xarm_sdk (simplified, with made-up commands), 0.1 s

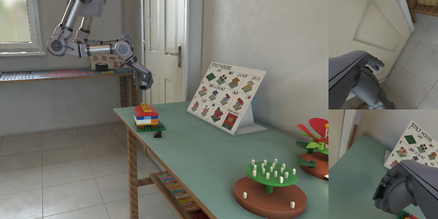R 293 -286 146, -4 2 -100, 100 7 -3, 25, tips 15 27 124, 22 67 126, 5 67 125, -12 43 55, -28 40 51. L 218 359 152, -47 26 -85, -88 -3 48, 96, tips 15 12 123, 26 -105 124, 5 -106 125, -16 -106 122, -39 -101 104. Base. Camera 226 -1790 428, 12 96 -26, 99 -12 0
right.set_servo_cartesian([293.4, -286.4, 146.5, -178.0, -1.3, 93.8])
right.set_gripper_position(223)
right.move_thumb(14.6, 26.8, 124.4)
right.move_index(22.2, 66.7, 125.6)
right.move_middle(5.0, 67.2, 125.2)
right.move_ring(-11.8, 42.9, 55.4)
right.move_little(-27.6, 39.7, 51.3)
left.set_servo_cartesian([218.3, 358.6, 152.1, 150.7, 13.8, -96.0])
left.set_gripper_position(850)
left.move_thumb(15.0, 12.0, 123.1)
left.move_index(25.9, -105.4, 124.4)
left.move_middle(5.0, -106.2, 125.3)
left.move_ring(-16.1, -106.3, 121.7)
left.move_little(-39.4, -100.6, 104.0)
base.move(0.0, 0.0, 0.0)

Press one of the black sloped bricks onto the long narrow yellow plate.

right.set_servo_cartesian([293.6, -286.7, 146.5, -178.0, -1.3, 93.8])
right.set_gripper_position(90)
right.move_thumb(20.5, 65.9, 107.3)
right.move_index(20.2, 44.7, 116.9)
right.move_middle(5.0, 48.4, 116.4)
right.move_ring(-11.6, 42.1, 56.0)
right.move_little(-27.4, 39.7, 51.2)
left.set_servo_cartesian([218.3, 358.3, 152.0, 150.6, 13.7, -96.0])
left.move_little(-39.7, -102.0, 103.2)
base.move(0.0, -14.3, 0.0)
